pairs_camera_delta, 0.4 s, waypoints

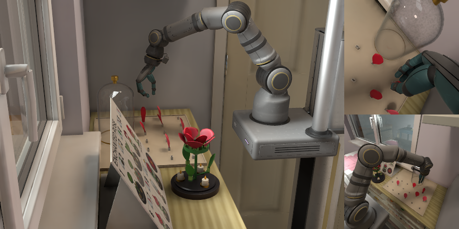R -85 -82 1701, 32 86 40, -93 36 -4, 11, tips 13 28 105, 17 51 105, 3 51 105. Base. Camera 711, 1 -93 -37

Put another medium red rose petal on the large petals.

position x=+29 y=+83 z=+54 rotation rx=+0.6 ry=+2.6 rz=+1.0 grip=+1 thumb thumb_x=+0 thumb_y=+0 thumb_z=+0 index index_x=+1 index_y=+1 index_z=+1 middle middle_x=+0 middle_y=+0 middle_z=+0 | base forward=+0 left=+0 turn_left=+0.0
